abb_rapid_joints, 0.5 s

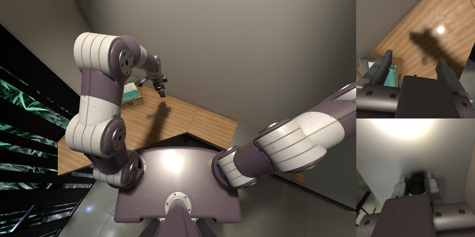R joints 64 18 40 109 0 12 -126, 194 -459 953, 1 -2 -100, 88 -47 1, 33. L joints -12 18 26 95 0 25 -64, 499 96 1074, 26 -5 -96, -94 -25 -24, 88. Torso joints 806. Base. Head 0 63. Camera 5 -2 1662, 45 0 -89, 0 -100 0
T_ROB_R: MoveAbsJ [63.7,18.1,40.4,108.8,0.0,11.5,-125.7], vmax, fine, tool0;
T_ROB_R: g_MoveTo 33.2;
T_ROB_L: MoveAbsJ [-11.8,18.1,25.8,95.2,-0.2,25.5,-64.1], vmax, fine, tool0;
T_ROB_L: g_MoveTo 88.2;
Set_torso [806.4];
Set_base [0.0,0.0,0.0];
Set_head [0.1,62.9];

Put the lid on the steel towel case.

T_ROB_R: MoveAbsJ [45.3,9.9,43.7,121.0,-0.1,5.0,-106.5], vmax, fine, tool0;
T_ROB_R: g_MoveTo 23.2;
T_ROB_L: MoveAbsJ [-11.9,18.1,25.8,95.2,-0.2,25.5,-64.1], vmax, fine, tool0;
Set_base [0.0,0.1,0.0];
